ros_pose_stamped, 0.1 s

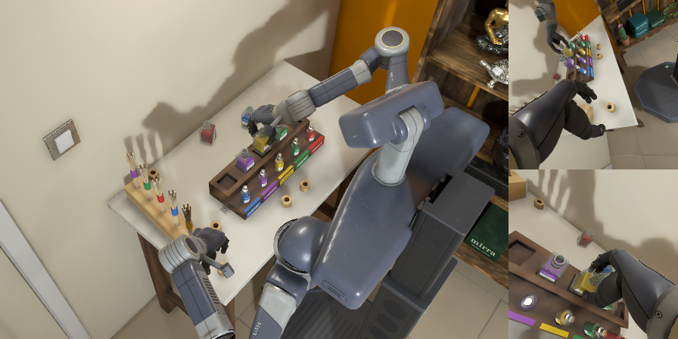R 482 -149 127, 1 1 -100, 100 -2 1, 39, tips 15 18 124, 24 72 125, 7 72 126, -10 42 56, -22 42 51. L 304 259 147, 0 1 -100, -26 97 1, 55, tips 15 -12 125, 24 -82 126, 6 -82 125, -10 -40 66, -22 -39 59. Base. Camera -169 692 1382, 38 -47 -80, -77 -64 1
right_pose: {position: {x: 0.4824, y: -0.1494, z: 0.1266}, orientation: {x: 0.713, y: 0.701, z: 0.004, w: 0.000}}
right_gripper: {position: 0.0391}
right_thumb: {thumb_x: 0.0151, thumb_y: 0.0178, thumb_z: 0.1244}
right_index: {index_x: 0.0238, index_y: 0.0719, index_z: 0.1253}
right_middle: {middle_x: 0.0067, middle_y: 0.0719, middle_z: 0.1256}
right_ring: {ring_x: -0.0103, ring_y: 0.0419, ring_z: 0.0559}
right_little: {little_x: -0.0220, little_y: 0.0421, little_z: 0.0508}
left_pose: {position: {x: 0.3041, y: 0.2593, z: 0.1467}, orientation: {x: -0.131, y: 0.991, z: 0.003, w: 0.000}}
left_gripper: {position: 0.0555}
left_thumb: {thumb_x: 0.0149, thumb_y: -0.0116, thumb_z: 0.1246}
left_index: {index_x: 0.0238, index_y: -0.0822, index_z: 0.1258}
left_middle: {middle_x: 0.0063, middle_y: -0.0819, middle_z: 0.1253}
left_ring: {ring_x: -0.0096, ring_y: -0.0405, ring_z: 0.0661}
left_little: {little_x: -0.0217, little_y: -0.0394, little_z: 0.0592}
base: {forward: 0.0000, left: 0.0000, turn_left: 0.000}

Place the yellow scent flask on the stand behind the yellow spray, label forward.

right_pose: {position: {x: 0.4826, y: -0.1489, z: 0.1275}, orientation: {x: 0.712, y: 0.702, z: -0.001, w: 0.001}}
right_gripper: {position: 0.0243}
right_thumb: {thumb_x: 0.0158, thumb_y: 0.0342, thumb_z: 0.1217}
right_index: {index_x: 0.0229, index_y: 0.0643, index_z: 0.1239}
right_middle: {middle_x: 0.0064, middle_y: 0.0632, middle_z: 0.1232}
right_ring: {ring_x: -0.0106, ring_y: 0.0422, ring_z: 0.0558}
right_little: {little_x: -0.0214, little_y: 0.0417, little_z: 0.0510}
left_pose: {position: {x: 0.3036, y: 0.2594, z: 0.1469}, orientation: {x: -0.131, y: 0.991, z: 0.003, w: 0.001}}
left_gripper: {position: 0.0559}
left_thumb: {thumb_x: 0.0149, thumb_y: -0.0112, thumb_z: 0.1246}
left_index: {index_x: 0.0237, index_y: -0.0820, index_z: 0.1258}
left_middle: {middle_x: 0.0062, middle_y: -0.0812, middle_z: 0.1253}
left_ring: {ring_x: -0.0097, ring_y: -0.0405, ring_z: 0.0656}
left_little: {little_x: -0.0216, little_y: -0.0394, little_z: 0.0593}
base: {forward: -0.0002, left: 0.0001, turn_left: 0.000}
